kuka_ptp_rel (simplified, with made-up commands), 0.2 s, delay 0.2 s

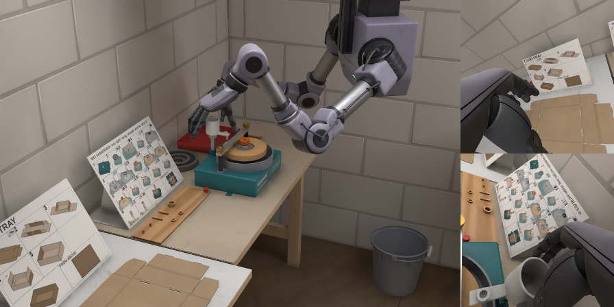R joints 13 23 105 32 -81 -10, 532 -352 235, -1 1 -100, 95 30 -1, 66, tips 15 6 124, 24 87 125, 5 87 125, -11 40 66, -27 38 59. L joints 54 27 96 28 -112 3, 593 425 527, 0 0 -100, -100 0 0, 96, tips 15 12 123, 26 -105 124, 5 -106 125, -16 -106 122, -40 -102 103. Torso joints 663. Base. Camera 725 1995 1202, -10 -90 -43, -99 12 -1

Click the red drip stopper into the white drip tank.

R: PTP_REL {A1 1.21, A2 -1.09, A3 2.00, A4 -3.58, A5 -2.68, A6 2.76}
R: GRIP(66.6)
